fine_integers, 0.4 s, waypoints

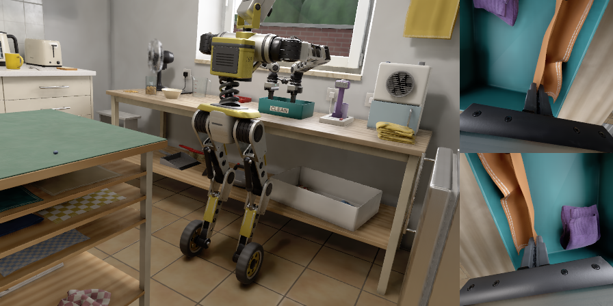R 538 -61 851, 0 0 -100, 100 2 0, 2. L 536 87 850, 0 0 -100, -100 -1 0, 2. Base. Camera -1403 -869 1121, 81 51 -28, 55 -83 8
53776,-6142,85069,-22004,-22419,-8,237,53551,8705,84996,-22362,22035,-14,221,0,0,0

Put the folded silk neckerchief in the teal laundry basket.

55001,-6108,82964,-22020,-22447,-34,491,54851,8731,83015,-22370,22035,-22,120,-12,0,0
